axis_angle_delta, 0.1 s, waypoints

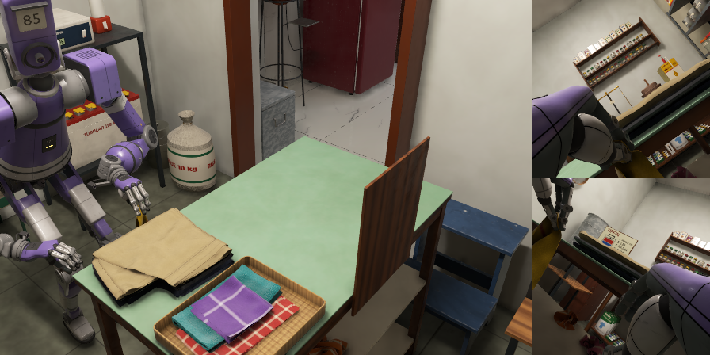R 430 -195 741, 59 36 -72, 61 38 69, 40, tips 15 20 124, 21 74 125, 4 74 125, -12 75 122. L 454 42 817, 72 -10 -69, -68 10 -72, 0, tips 14 -44 125, 22 -51 126, 5 -51 127, -13 -47 121. Base. Camera 1616 -655 1766, -56 63 -54, 75 66 -2

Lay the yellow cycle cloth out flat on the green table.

right position: 0.0 0.1 0.1; rotation: -0.15 -0.25 -0.96 0.4; gripper: 4.0; thumb: 0.0 0.0 0.0; index: 0.0 -0.1 0.0; middle: 0.0 0.0 0.0; ring: 0.0 0.0 0.0
left position: 0.0 0.1 0.0; rotation: -0.31 0.94 -0.12 0.2; gripper: 0.0; thumb: 0.5 -3.7 -1.9; index: -0.4 2.3 -1.2; middle: 0.0 1.4 -0.8; ring: 0.0 -0.1 0.0
base: 0.0 5.3 0.0
